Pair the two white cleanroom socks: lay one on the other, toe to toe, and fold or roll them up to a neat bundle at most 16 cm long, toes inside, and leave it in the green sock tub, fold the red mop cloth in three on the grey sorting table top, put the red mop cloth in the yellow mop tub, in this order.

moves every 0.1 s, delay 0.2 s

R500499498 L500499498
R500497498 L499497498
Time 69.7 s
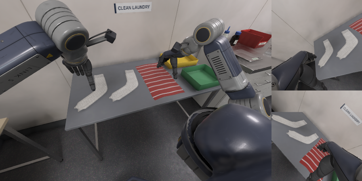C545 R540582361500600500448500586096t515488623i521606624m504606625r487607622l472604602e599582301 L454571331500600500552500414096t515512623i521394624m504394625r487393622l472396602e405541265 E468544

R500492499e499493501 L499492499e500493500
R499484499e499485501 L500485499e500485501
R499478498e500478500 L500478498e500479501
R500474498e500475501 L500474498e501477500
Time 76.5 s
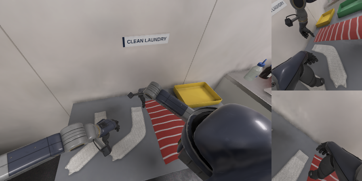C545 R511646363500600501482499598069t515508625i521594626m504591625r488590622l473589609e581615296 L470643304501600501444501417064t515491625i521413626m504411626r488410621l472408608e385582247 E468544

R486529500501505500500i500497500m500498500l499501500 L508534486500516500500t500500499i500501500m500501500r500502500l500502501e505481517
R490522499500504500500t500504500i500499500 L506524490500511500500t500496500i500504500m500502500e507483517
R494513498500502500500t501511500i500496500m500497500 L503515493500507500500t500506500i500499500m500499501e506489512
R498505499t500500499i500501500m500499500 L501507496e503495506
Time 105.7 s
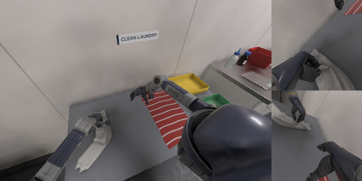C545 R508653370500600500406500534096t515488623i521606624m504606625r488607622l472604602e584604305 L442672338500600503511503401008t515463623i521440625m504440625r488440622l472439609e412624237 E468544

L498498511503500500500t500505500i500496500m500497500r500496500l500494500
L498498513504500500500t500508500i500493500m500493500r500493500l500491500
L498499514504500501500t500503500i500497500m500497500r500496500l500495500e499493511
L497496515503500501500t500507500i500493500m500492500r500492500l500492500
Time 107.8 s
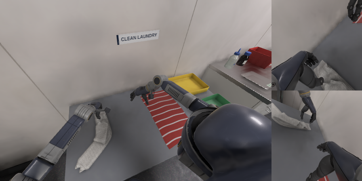C545 R508653370500600500406500534096t515488623i521606624m504606625r488607622l472604602e584604305 L440661353499600509510509401052t515487624i521420625m504420625r488420622l472417609e411615249 E468544

L506492469501503500500
L508492459501506500500t500503500i500497500m500497500r500497500l500497500e491515467
L509495453501510500500e491516460
L509499452502514500500t500504500i500496500m500497500r500496500l500497500e495516455
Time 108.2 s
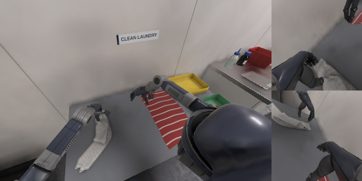C545 R508653370500600500406500534096t515488623i521606624m504606625r488607622l472604602e584604305 L441659346499600509509509401053t515487624i521420625m504419625r488419622l472417609e410619243 E468544

L509502453502517500500m500497500r500497500l501498500e498514454
L509502457502516499500t500503500i500497500m500497500r500497500l501497500e499510458
L507501468501512499500e500506469
L505501480500508500500l500499500e499502482
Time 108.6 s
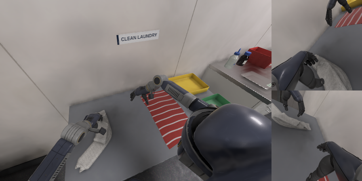C545 R508653371500600500406500534096t515488623i521606624m504606625r488607622l472604602e584604306 L445658324502599513487513402061t515491624i521415625m504415625r488415622l472412609e408627220 E468544

L502501490500504500500
hold
hold
hold
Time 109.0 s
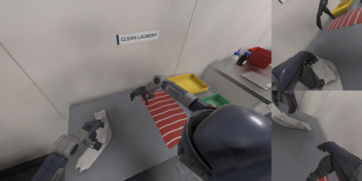C545 R508653371500600500406500534096t515488623i521606624m504606625r488607622l472604602e584604306 L447659317503599514478515404064t515492624i521414625m504414625r488413622l473411609e408628214 E468544

L497501492499502500500
L492502484498505501500
L485503474498508501500
L480504464497511501500
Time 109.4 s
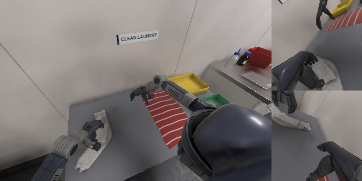C545 R508653371500600500406500534096t515488623i521606624m504606625r488607622l472604602e584604305 L446659315503599513475513404064t515493624i521414625m504414625r488413622l473411609e406627212 E468544

L477505458496512502500e478481467
L476506456495513502500
L477506457495513501500
L479505461495512501500
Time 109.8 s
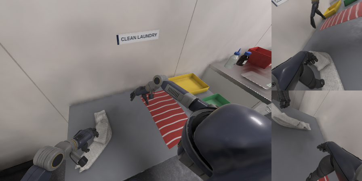C545 R508653371500600500406500534096t515488623i521606624m504606625r488607622l472604602e584604306 L437661300502600508460508409064t515493624i521414625m504414625r488413622l473411609e398620198 E468544

L484503471496509501500
L490502482498506501500
L496501491
L499500497
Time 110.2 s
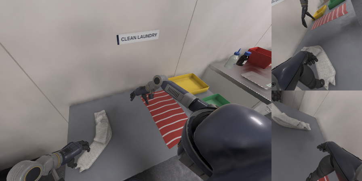C545 R508653371500600500406500534096t515488623i521606624m504606625r488607622l472604602e584604306 L429663286501600502446503416064t515493624i521414625m504414625r488413622l473411609e393613188 E468544

hold
hold
L501505500
L502512500
L504519501
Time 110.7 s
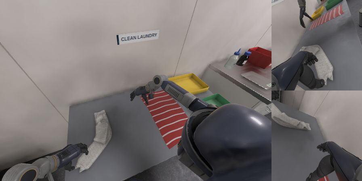C545 R508653371500600500406500534096t515488623i521606624m504606625r488607622l472604602e584604306 L428663284501600502445502416064t515493624i521414625m504414625r488413622l473411609e393612188 E468544

L503524501
L502521500500500500500
L501516499
L500510499
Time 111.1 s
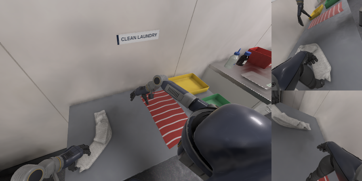C545 R508653371500600500406500534096t515488623i521606624m504606625r488607622l472604602e584604306 L430673285501600502445502416064t515493624i521414625m504414625r488413622l473411609e396615189 E468544

L500506499t500497500i500503500m500503500r500503500l500502500
L501503500t501494500i500504500m500501500r500506500l500507500
Lt501488500i500507500m500503500r500506500
L501503501501500499500t501481499i499509500m500504500r500504500
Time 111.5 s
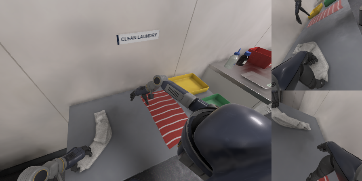C545 R508653371500600500406500534096t515488623i521606624m504606625r488607622l472604602e584604306 L429676285501600502445502416063t515493624i521415625m504414625r488415622l473413610e396616189 E468544

L501503501t501482499m500504500r500503500l500502500
L502503501t501483498i500507500m500505500r500504500l500504500
L502503501t501486498i500507499m500507500r500506500l500506500
L502502501501500499500t501489498i500508499m500507500r500507500l500507500
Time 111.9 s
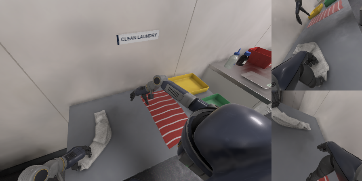C545 R508653371500600500406500534096t515488623i521606624m504606625r488607622l472604602e584604306 L430676286502600502445503416046t515482624i521423625m504418625r488420622l473418609e396616190 E468544

L501502500t500493499i500508499m500507500r500507500l500506500
L501501500501500500500t500494499i500507500m500506500r500506500l500506500
L501501500t500495499i500506499m500505499r500505500l500505500
L501501500t500495499i500506499m500505499r500505500l500505500
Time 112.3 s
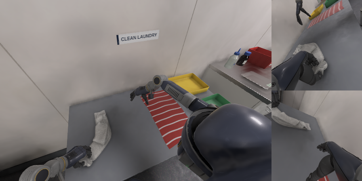C545 R508653371500600500406500534096t515488623i521606624m504606625r488607622l472604602e584604306 L431676287503600503445504416024t516468622i521431624m504426625r488428622l473426609e397617189 E468544

L501501500500500500500t500496499i500505499m500504500r500505500l500504500
L501500501l500503500
L501500501501500499500t500497500i500504500m500503501r500503500l500503500
Lt500497500m500503500r500502500l500503500
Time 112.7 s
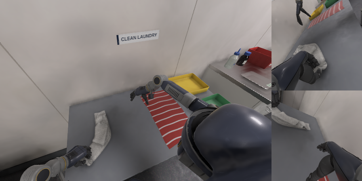C545 R508653371500600500406500534096t515488623i521606624m504606625r488607622l472604602e584604306 L431676288503600504446505416011t516462621i521438623m504433624r488435622l472433609e397618190 E468544

L501500500t500496500i500503500r500503500l500503500
L501500501t500495499i500504500m500503500r500503500l500503500
L501500502501500500500i500504499r500503500l500503500
L501500501t501495498i500505499m500503500r500503500l500503500
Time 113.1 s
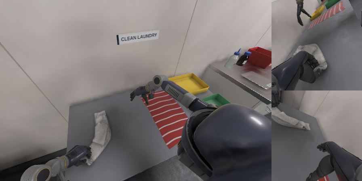C545 R508653371500600500406500534096t515488623i521606624m504606625r488607622l472604602e584604306 L432676288504600505446506416007t516460621i521440624m504436624r488438622l472436609e398618190 E468544

L501500501t501494498i500505499r500503500l500503500
L502500501501500499500m500502500
L501500501i500505499
L501499500t501493498m500502500r500501500l500501500
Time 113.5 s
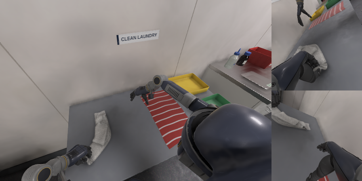C545 R508653371500600500406500534096t515488623i521606624m504606625r488607622l472604602e584604306 L432676289504600506446507416004t516460621i521441624m504439624r488441622l472439609e398618191 E468544

L501497499i500506499
L500494500r500501500l500501500
L500491500t500492498i499507498m500502500r500502500l500502500
L501488500m500503499
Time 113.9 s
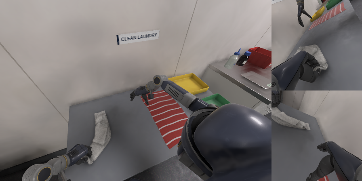C545 R508653371500600500406500534096t515488623i521606624m504606625r488607622l472604602e584604306 L433675290505600507446508417003t516459622i521441625m504441624r488443622l472441609e398618191 E468544

L502487501t501491497i499507497r500502500
L502489501i500508497r500502500l501502500
L501492501t501491497
hold
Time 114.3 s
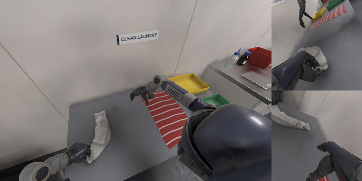C545 R508653371500600500406500534096t515488623i521606624m504606625r488607622l472604602e584604306 L433671290505600507446508416002t516459622i521441625m504442624r488445622l472443609e397618191 E468544

hold
hold
L501496501500498500500
L503493504500494500500m500502500
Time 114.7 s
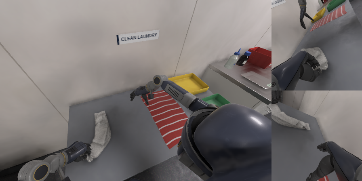C545 R508653371500600500406500534096t515488623i521606624m504606625r488607622l472604602e584604306 L433669291505600507446508417002t516459622i521441625m504442624r488446622l473444609e397617192 E468544

L507488509499490500500
L509483514499487501500
L513480520499486501500t501490496i499509497m501503499
L516481526499486501500
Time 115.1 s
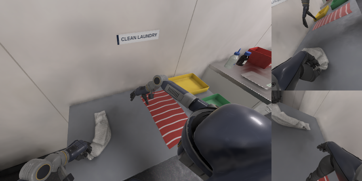C545 R508653371500600500406500534096t515488623i521606624m504606625r488607622l472604602e584604306 L435666293504600506453508412002t516459622i521441625m504442625r488446622l473445609e398619193 E468544

L517485532499487501500
L515490536499487501500
L509498537498486500500
L502506537498486500500e503497541
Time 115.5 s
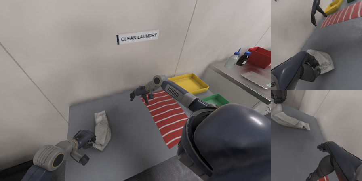C545 R508653371500600500406500534096t515488623i521606624m504606625r488607622l472604602e584604306 L441659304502600505472505404002t515459622i521441625m504443625r488446622l473445609e404626206 E468544

L498514535499486500500r500501500e504496534
L497520530500486500500e507498527
L497524522500487501500
L497524515500489501500t502491497i500508498
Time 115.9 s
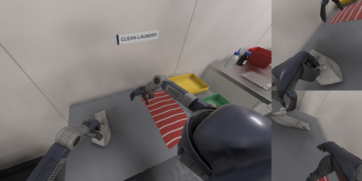C545 R508653371500600500406500534096t515488623i521606624m504606625r488607622l472604602e584604305 L443662322501600501495501400002t515459622i521442625m505443625r488447622l473445609e408626226 E468544

L498518509500492500500t502493498i500507498m500502499
L498510506501495500500t502494498m500501499
L498504506502498500500t501497499i499504499m499500500r500498500l499498500
L498501506503499500500t501504501i499499500m500497501r500493500l499494500
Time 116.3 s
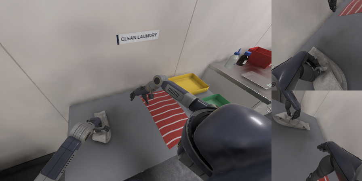C545 R508653370500600500406500534096t515488623i521606624m504606625r488607622l472604602e584604305 L442671328500600500509500400002t514459623i521442625m505443625r488447622l473445609e411626231 E468544

L498500506503500501500t501511502i500493500m500493501r500490500l499489500
L499500507503500501500t501509502i500496500m500496501l500493500
L498499512503500500500t500513501i500491500m500492500r500491500l500490500
L498499516503500500500t500504500i500497500m500498500r500496500l501497500
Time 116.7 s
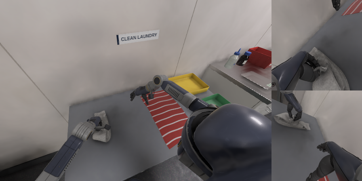C545 R508653371500600500406500534096t515488623i521606624m504606625r488607622l472604602e584604306 L442672332500600504511504401012t515466624i521439625m504438625r488439622l472437609e412626232 E468544

L497499520504500501500t500508500i500492500m500492500r500492500l501492500
L497498523504500501500t500502500i500498500m500498500r500497500l500498500
L496495523503500500500t500508500i500492500m500492500r500491500l500492500
L496490522t500502500i500498500m500498500r500498500l500498500
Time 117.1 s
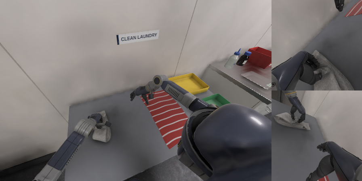C545 R508653371500600500406500534096t515488623i521606624m504606625r488607622l472604602e584604305 L441671340499600509511509401028t515475625i521432625m504432626r488431622l473429609e412623238 E468544

L497482518t500509500i500491500m500491500r500491500l500491500e496484520
L498476513500500500500t500502500i500498500m500498500r500498500l500498500e494484519
L499479508499500500500t500507500i500493500m500493500r500493500l500493500
L500486504
